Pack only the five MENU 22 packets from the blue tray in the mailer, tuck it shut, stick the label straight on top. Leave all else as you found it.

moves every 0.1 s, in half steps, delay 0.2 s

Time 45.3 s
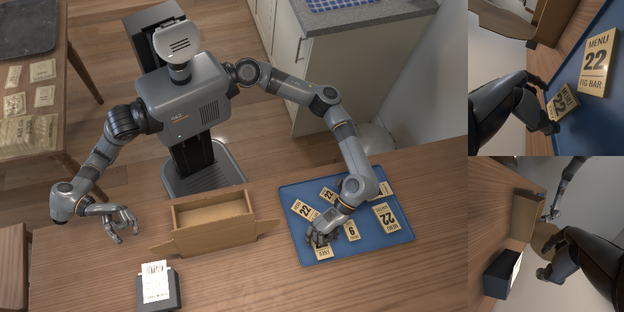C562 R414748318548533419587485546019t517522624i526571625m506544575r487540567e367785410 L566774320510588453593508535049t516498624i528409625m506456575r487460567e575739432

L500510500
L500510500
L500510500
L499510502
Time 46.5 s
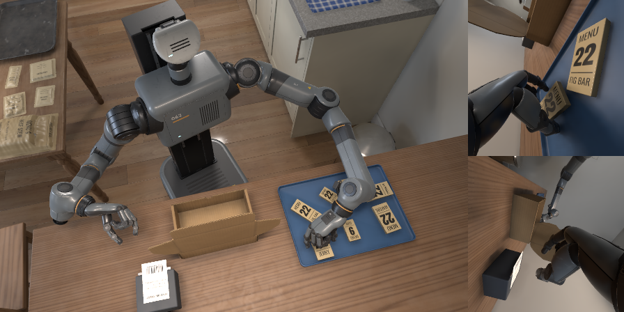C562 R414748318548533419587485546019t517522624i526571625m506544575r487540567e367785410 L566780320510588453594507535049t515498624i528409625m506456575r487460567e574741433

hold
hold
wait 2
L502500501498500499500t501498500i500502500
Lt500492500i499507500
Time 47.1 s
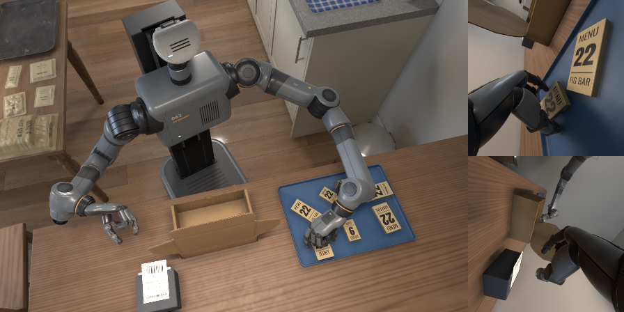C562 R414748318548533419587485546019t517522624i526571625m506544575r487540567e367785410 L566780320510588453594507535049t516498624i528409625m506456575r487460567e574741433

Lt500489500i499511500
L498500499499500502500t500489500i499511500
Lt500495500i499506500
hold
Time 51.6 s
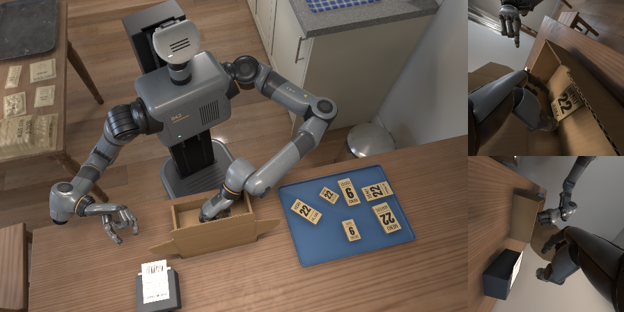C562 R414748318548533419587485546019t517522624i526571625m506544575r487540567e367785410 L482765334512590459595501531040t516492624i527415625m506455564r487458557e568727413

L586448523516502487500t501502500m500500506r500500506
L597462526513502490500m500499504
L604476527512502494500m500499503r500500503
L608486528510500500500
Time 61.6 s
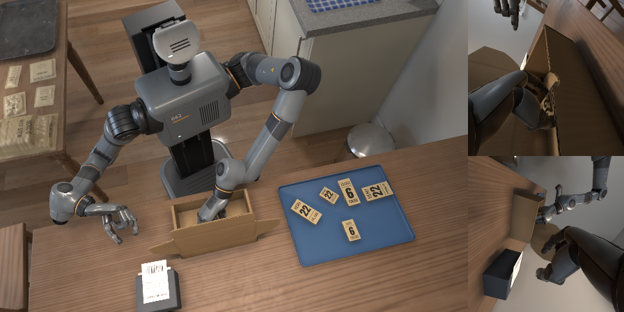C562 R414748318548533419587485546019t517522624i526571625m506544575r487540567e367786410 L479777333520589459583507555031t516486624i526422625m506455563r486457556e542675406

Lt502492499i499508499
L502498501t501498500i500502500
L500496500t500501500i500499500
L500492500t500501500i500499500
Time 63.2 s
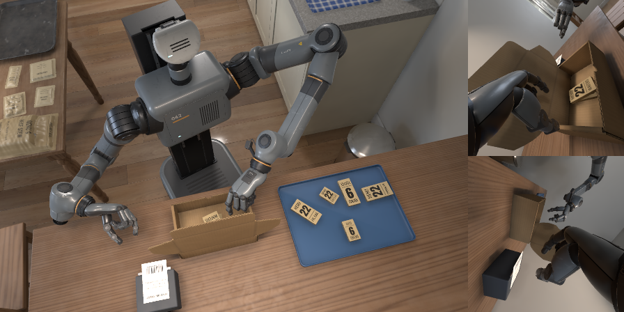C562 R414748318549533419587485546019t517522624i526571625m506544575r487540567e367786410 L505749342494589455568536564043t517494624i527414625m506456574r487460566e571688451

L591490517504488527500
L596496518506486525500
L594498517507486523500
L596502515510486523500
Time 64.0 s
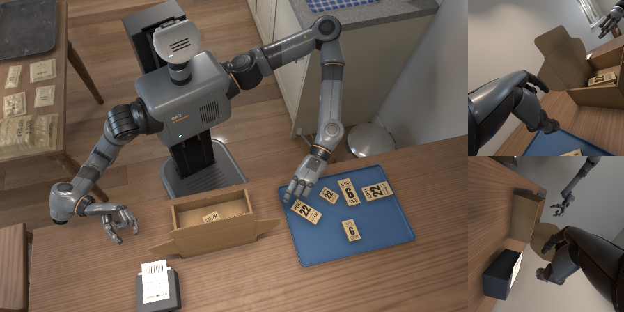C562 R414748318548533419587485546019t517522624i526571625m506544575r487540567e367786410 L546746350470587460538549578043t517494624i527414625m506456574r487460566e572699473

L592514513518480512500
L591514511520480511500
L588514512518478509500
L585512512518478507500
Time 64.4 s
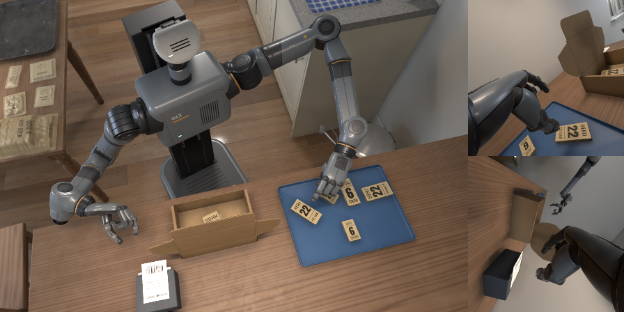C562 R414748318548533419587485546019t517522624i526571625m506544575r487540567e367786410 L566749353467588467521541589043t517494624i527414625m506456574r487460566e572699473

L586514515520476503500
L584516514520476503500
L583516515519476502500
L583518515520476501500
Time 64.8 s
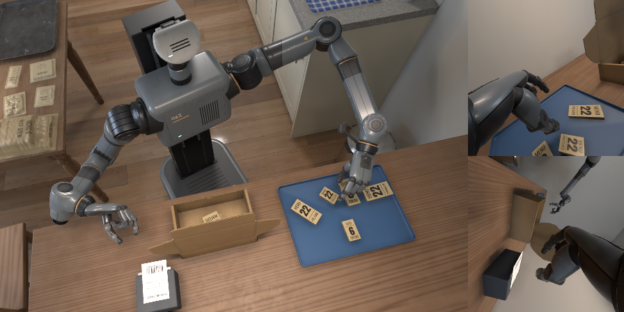C562 R414748318548533419587485546019t517522624i526571625m506544575r487540567e367786410 L585752356467591474503528596043t517494624i527414625m506456574r487460566e573699470

L580520515520476501500
L579522517518474499500
L577528519518474499500
L576536520518474499500
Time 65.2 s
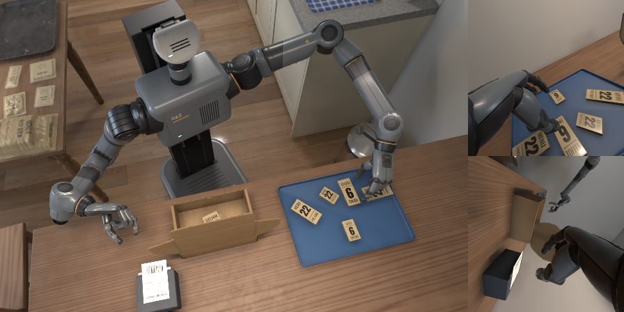C562 R414748318548533419587485546019t517522624i526571625m506544575r487540567e367786410 L603757360470594482485514598043t517494624i527414625m506456574r487460566e574699466

L569550519517476498500
L560562518512478497500
L538566513508486499500
L518556507506492499500
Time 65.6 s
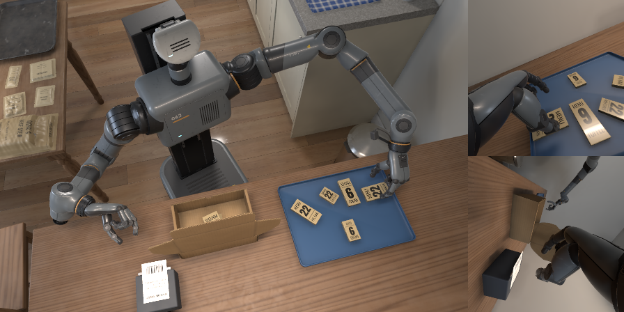C562 R414748318548533419587485546019t517522624i526571625m506544575r487540567e367786410 L619766364473596489467501594043t517494624i527414625m506456574r487460566e576701460

L504534501
hold
hold
L500498500
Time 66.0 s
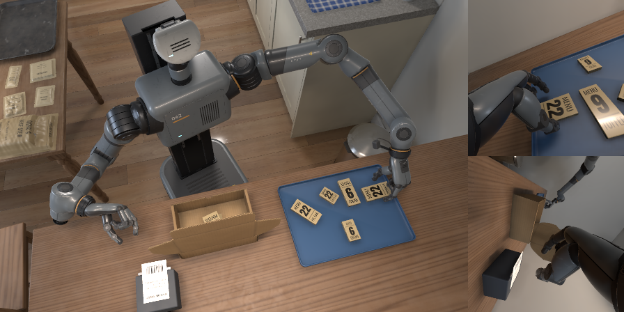C562 R414748318548533419587485546019t517522624i526571625m506544575r487540567e367786410 L623776365473596491461498592043t517494624i527414625m506456574r487460566e577703458

L502500501t500499500
L499504504t500497500i500503500
L498508509t500499500i500501500
L498516506t500498500i500503500
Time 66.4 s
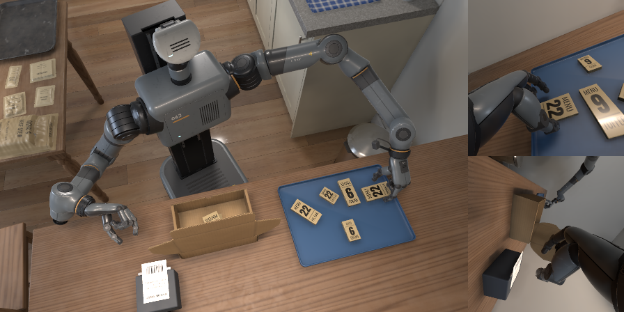C562 R414748318548533419587485546019t517522624i526571625m506544575r487540567e367786410 L623776365474596491461498592043t517494624i527414625m506456574r487460566e577703458

L499522502t500500499i500501500
L500524500t500499500i500502500
L500518500t500495500i499506499m500500498r500500499
Lt500499500i500499500m500500501r500500501
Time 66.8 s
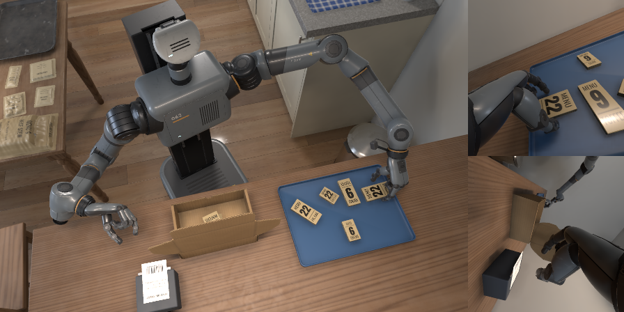C562 R414748318548533419587485546019t517522624i526571625m506544575r487540567e367786410 L623780366474596491461498592039t517492623i527416625m506456574r487460566e577705458

L500504500i500498500m500500501
Lr500500501
Lt500495500i499507500
Lt500489500i499511500
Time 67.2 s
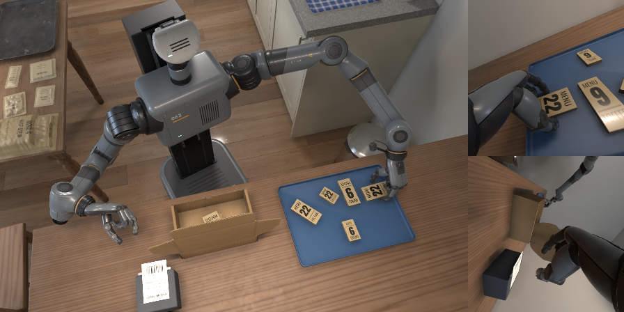C562 R414748318548533419587485546019t517522624i526571625m506544575r487540567e367786410 L623781367474596491461498592039t517492623i527416625m506456575r487460567e577705458

Lt500496500i500502500
Lt500491500i500504499m500500498r500500498
Lt500488499i499508498m500500497r500500497
hold
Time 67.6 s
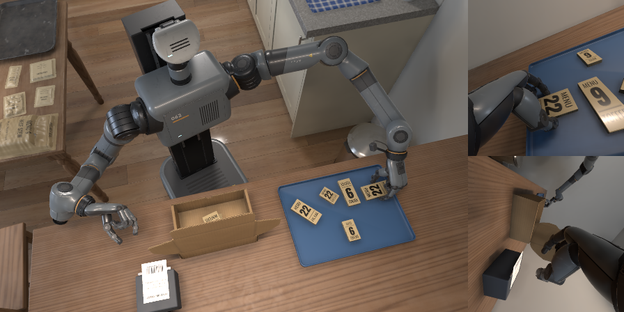C562 R414748318548533419587485546019t517522624i526571625m506544575r487540567e367786410 L623781367474596491461498592033t517489623i526422625m506456575r487460567e577705458

Lt500488499i499509499m500500497r500500497
Lt500488499m500500497r500500497
Lm500500497r500500497
Lm500500497r500500497
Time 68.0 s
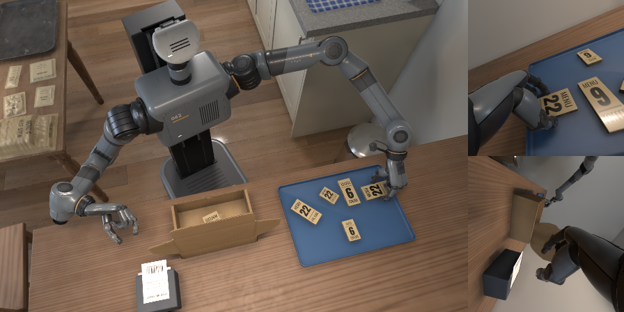C562 R414748318548533419587485546019t517522624i526571625m506544575r487540567e367786410 L623781367474596491461498592030t517487623i526424625m506456571r487460563e577705458

Lt501487499i499509499m500500497r500500497
L500492500
L499470502m500500497r500499498
L487454500494504501500
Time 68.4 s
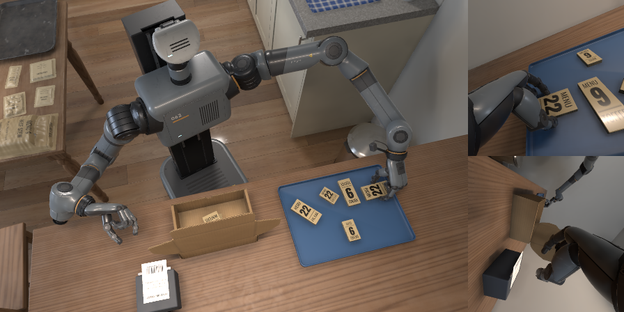C562 R414748318548533419587485546019t517522624i526571625m506544575r487540567e367786410 L623781367474596491461498592030t516486624i526423625m506456567r487460559e577705458

L467452499487512500500
L448462497484520500500t502489499i499511498m500499498r500499499
L437472496483524502500
L429478492483526505500
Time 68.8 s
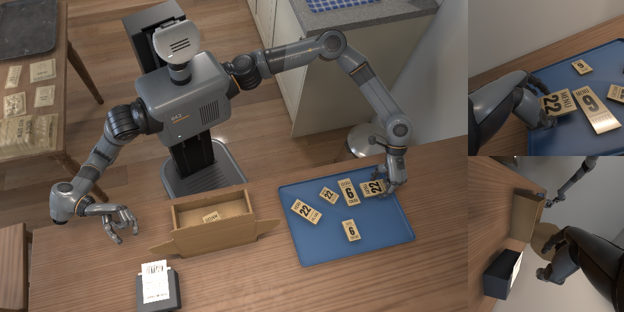C562 R414748318548533419587485546019t517522624i526571625m506544575r487540567e367786410 L616771366473595486469505595030t516486624i526423625m506456565r487459558e575703464

L426480490482528506500
L426480490482526506500
L425482488484526507500
L422482486484526510500
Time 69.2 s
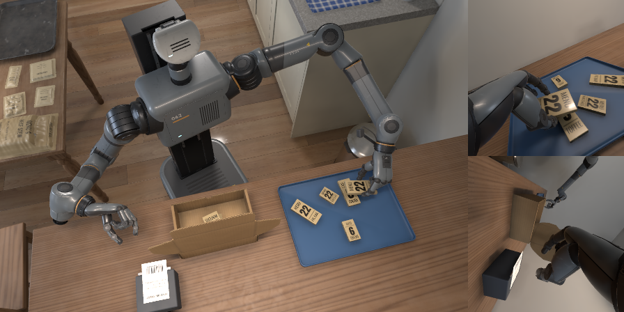C562 R414748318548533419587485546019t517522624i526571625m506544575r487540567e367786410 L600767364466592480488517598030t516486624i526423625m506455563r487458557e574703470

L420480485486524512500
L417478482486522512500
L415478481487522513500
L413478481489520514500
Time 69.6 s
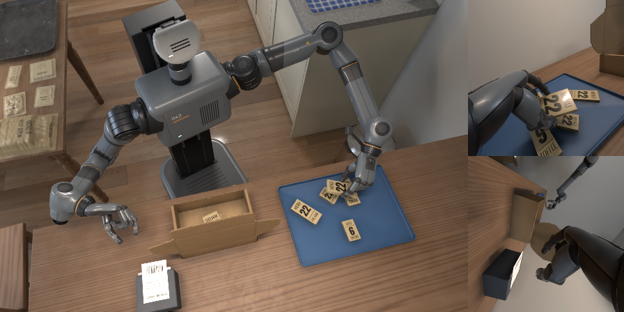C562 R414748318548533419587485546019t517522624i526571625m506544575r487540567e367786410 L582762360455586477504528596030t516486624i526423625m506455563r487458557e574703471

L409476479492518514500
L408478477493516515500t503489499i499510499r500499499
L406476476495514516500
L405476475497508516500
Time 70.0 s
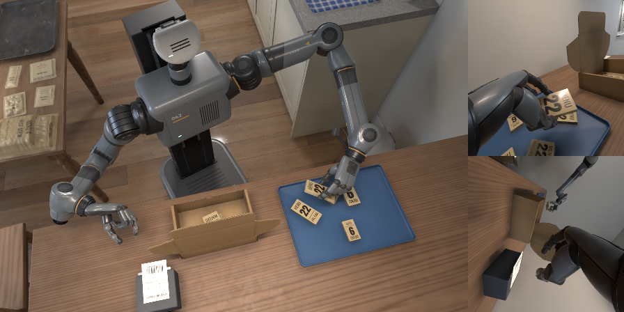C562 R414748318548533419587485546019t517522624i526571625m506544575r487540567e367786410 L562757356444580478514536592030t516486624i526423625m506455563r487458557e575704469

L404476472499504514500e502492481
L402478472502500514500
L400478471504496514500
L402480472507490513500
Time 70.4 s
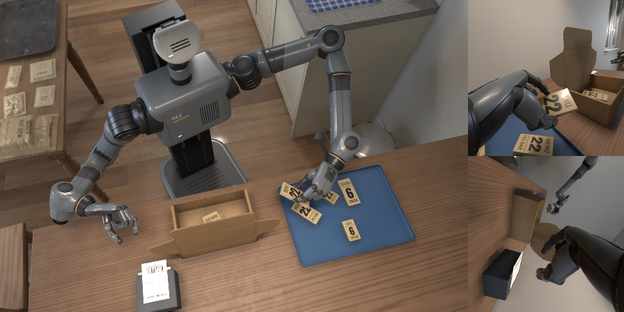C562 R414748318548533419587485546019t517522624i526571625m506544575r487540567e367785410 L541751350434573480514538592030t517486624i526423625m506455563r486457556e575703465

L406484473510486513500
L410488474511482512500
L413490474514476508500
L421494477515472504500
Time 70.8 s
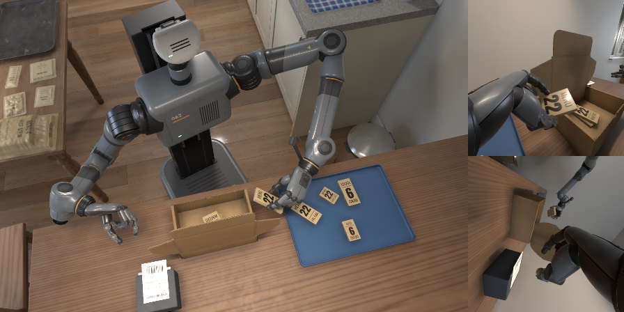C562 R414748318548533419587485546019t517522624i526571625m506544575r487540567e367785410 L520748344430568479501531595030t517486624i526423625m506455563r486457556e576703460

L427498480515472504500
L433502482516470503500
L440506482516468500500
L444510483516468500500
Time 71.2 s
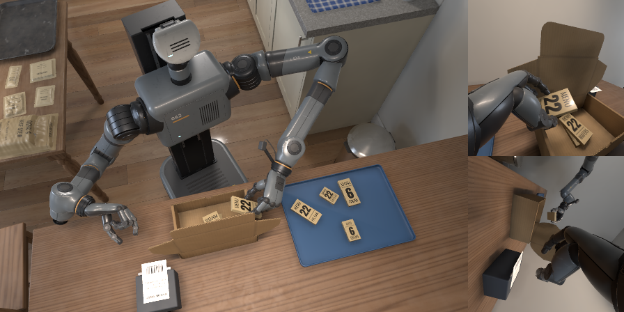C562 R414748318548533419587485546019t517522624i526571625m506544575r487540567e367785410 L503748339433569473480519596030t517486624i526423625m506455563r486457556e577704451

L448514484515468497500
L452516487517468495500
L458520489517468495500
L459526490517468495500
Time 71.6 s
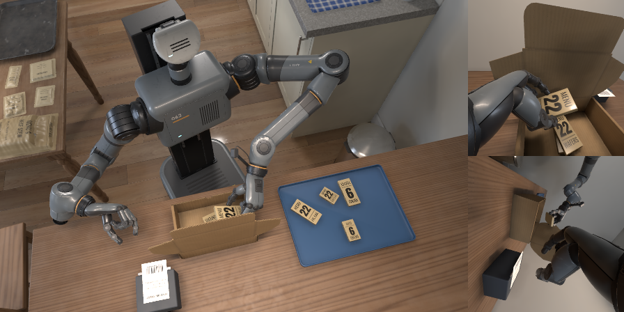C562 R414748318548533419587485546019t517522624i526571625m506544575r487540567e367785410 L492751336441574466458508590030t517486624i526423625m506455563r486457556e575704435

L462530490516468493500
L466534491518468491500e455488412
L471540492518470491500e448488417
L474548494519472489500e446496423
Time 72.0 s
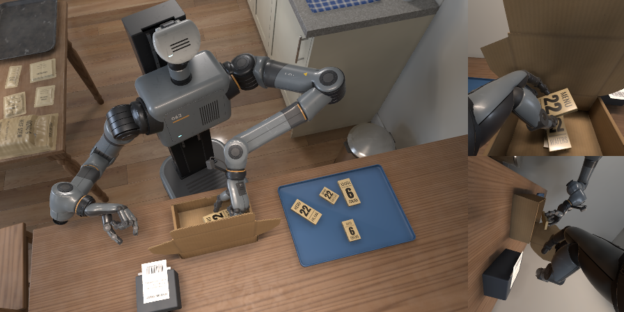C562 R414748318548533419587485546019t517522624i526571625m506544575r487540567e367786410 L484758334454581464437499578030t517486624i526423625m506455563r486457556e567703416

L480558497518476487500e444504429
L487558497513484490500
L494552498507492495500
L502538501
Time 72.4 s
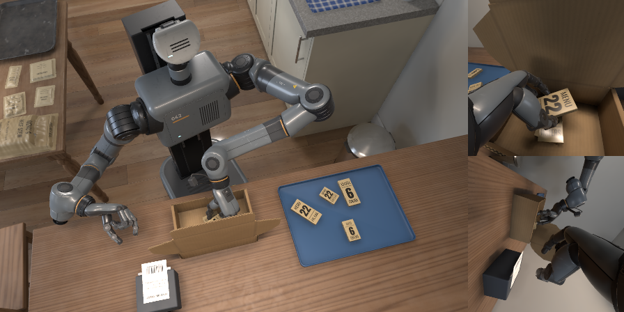C562 R414748318548533419587485546019t517522624i526571625m506544575r487540567e367786410 L480770333467588467425496566030t517486624i526423625m506455563r486457556e556704402

L500516503
hold
hold
hold
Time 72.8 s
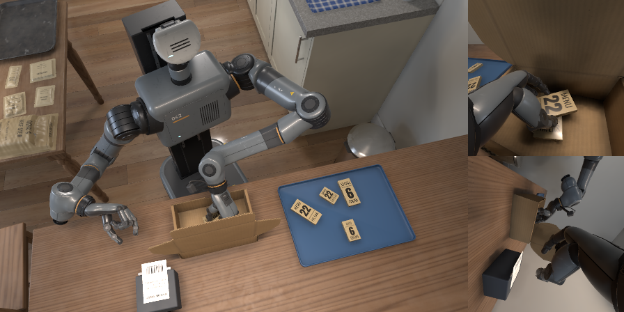C562 R414748318548533419587485546019t517522624i526571625m506544575r487540567e367786410 L480775333468589468424496565030t517486624i526423625m506455563r486457556e555707400

Lt501494499i499506499
L500498500t501500500i500501500
L500496500t500501500i500499500
L500492500t500502500i500498500
L502474501t500502500i500498500
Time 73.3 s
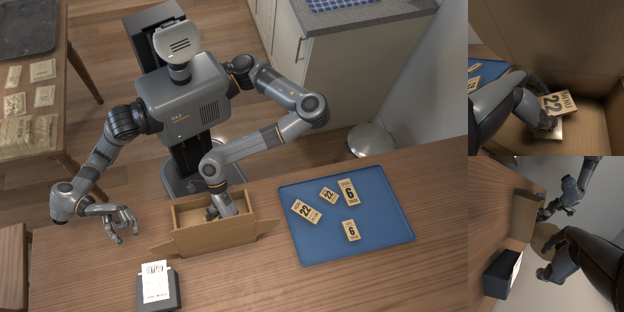C562 R414748318548533419587485546019t517522624i526571625m506544575r487540567e367786410 L480775333468589468424496565032t517487624i526422625m506455563r486457556e556706400

L503450503500502500500t500501500i500499500e506470515
L505428509505506497500t500503500i500496500m500501504r500501503e506448525
L509416518513512493500m500501507r500501505
L520428523519518489500m500502507r500501505
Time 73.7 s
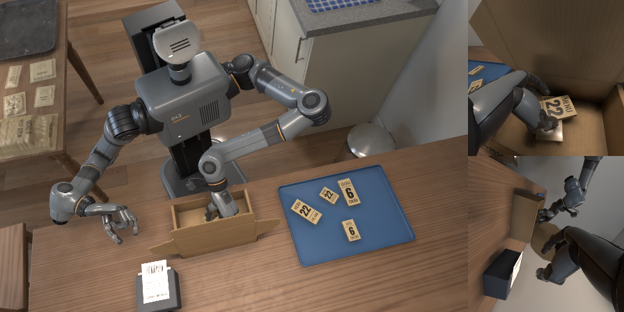C562 R414748318548533419587485546019t517522624i526571625m506544575r487540567e367786410 L480767333468589469425496566034t517489624i527420625m506455564r486457556e557700403

L533446526521524486500m500500506r500501505
L545464523523526485500m500500505r500501505
L551476520521526483500r500501504
L555486518520526485500r500501503
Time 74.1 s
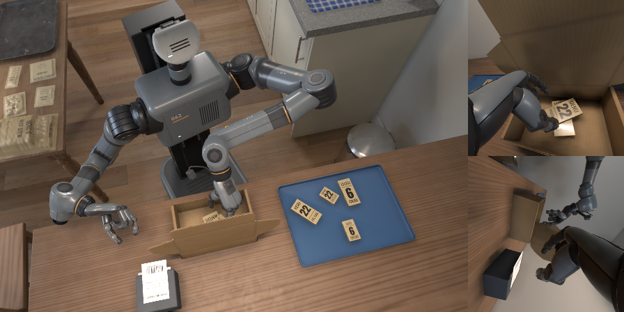C562 R414748318548533419587485546019t517522624i526571625m506544575r487540567e367786410 L486753339472595486435492575037t517491624i527417625m506457572r487459563e561691413

L562494516517528485500e522490546
L567500515514528486500
L570504512513528484500
L574510510511530486500
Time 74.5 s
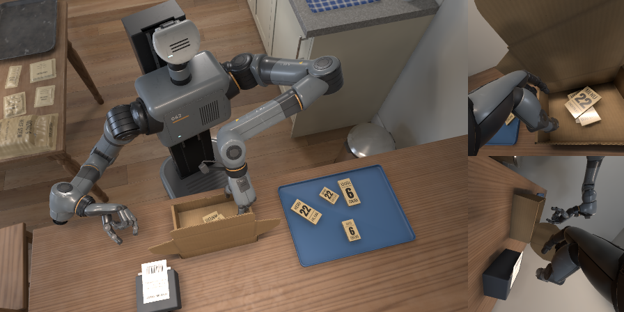C562 R414748318548533419587485546019t517522624i526571625m506544575r487540567e367785410 L499750343482598504450488586038t517491624i527417625m506456574r487460566e566690423

L575510509508530486500
L575514509504530485500
L573516508500530487500
L575520506498532486500
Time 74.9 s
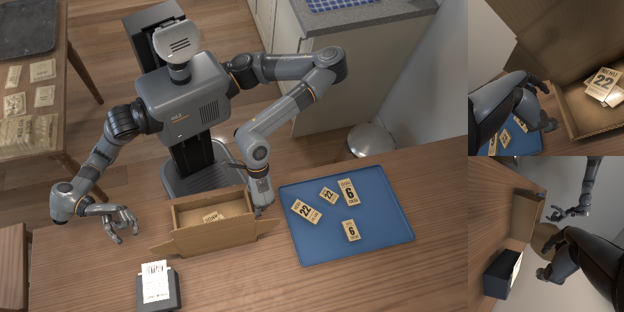C562 R414748318548533419587485546019t517522624i526571625m506544575r487540567e367785411 L516752346494599513469486594038t517491624i527417625m506456574r487460567e571693434

L573520505496532486500e513512551
L570522505493530487500e510510552
L565522506491530485500
L560524505490530484500
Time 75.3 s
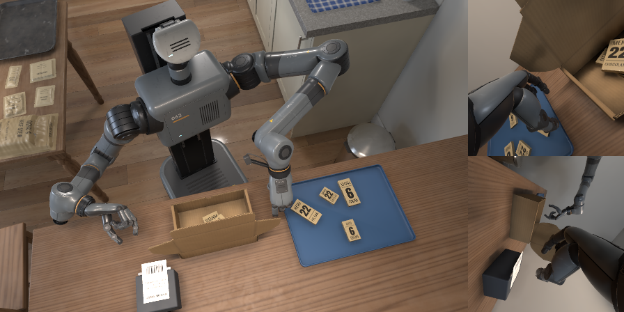C562 R414748318548533419587485546019t517522624i526571625m506544575r487540567e367785410 L532757347507599511491490599038t517491624i527417625m506456574r487460567e574696445

L557526502487530484500
L550526502487530484500
L544526502485530483500
L542526503485528480500
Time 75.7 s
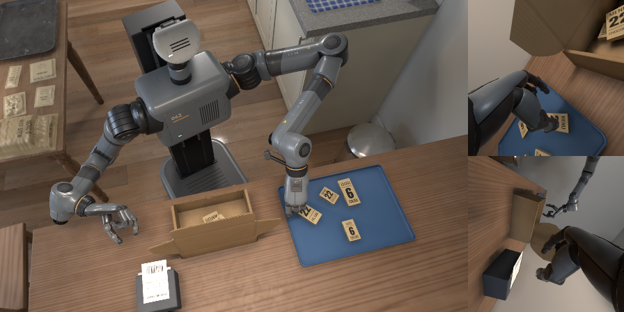C562 R414748318548533419587485546019t517522624i526571625m506544575r487540567e367785410 L545762347520598499514498599038t517491624i527417625m506456574r487460567e576700454

L536528503485528480500
L529532503485528480500
L523534500485526480500
L514534501488522483500
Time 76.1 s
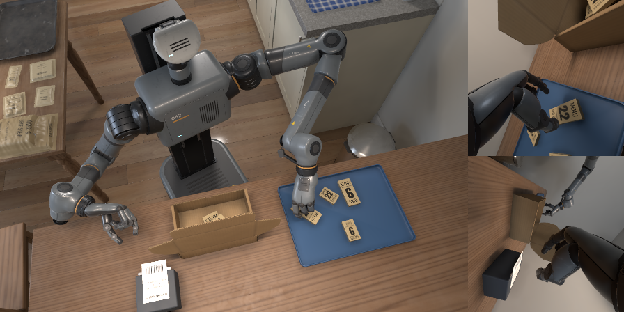C562 R414748318548533419587485546019t517522624i526571625m506544575r487540567e367785411 L554768347531593483535506593038t517491624i527417625m506456574r487460567e576703461

L507530501493516487500
L502518501
L500506500498502499500
hold
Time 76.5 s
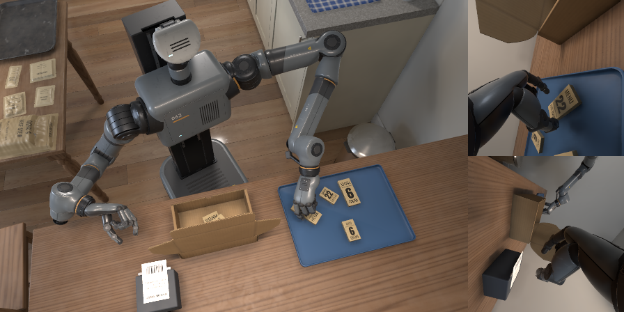C562 R414748318548533419587485546019t517522624i526571625m506544575r487540567e367785411 L557775347538588471550507586038t517491624i527417625m506456574r487460567e577706462

L500498500
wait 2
L500498500
L501498498
hold
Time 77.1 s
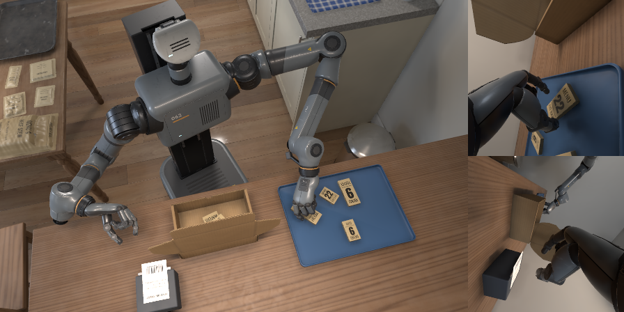C562 R414748318548533419587485546019t517522624i526571625m506544575r487540567e367785411 L557775347538587470550508586038t517491624i527417625m506456574r487460567e577706463

hold
hold
L499502502
L499506504500498500500
L499516504
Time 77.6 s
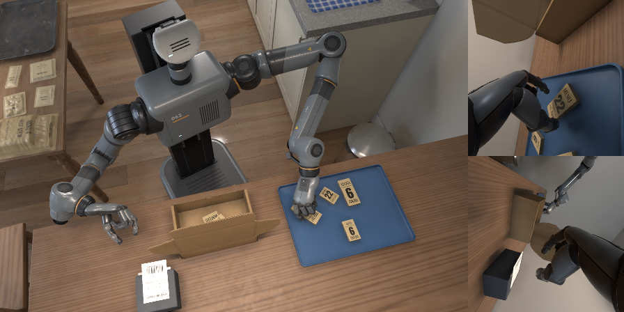C562 R414748318548533419587485546019t517522624i526571625m506544575r487540567e367785411 L557775347538587470550508586038t517491624i527417625m506456574r487460567e577706462

L499526502t500498500i500502500
L500526500t500497500i500503500
L500518500t500499500i500502500
Lt500498500i500502500
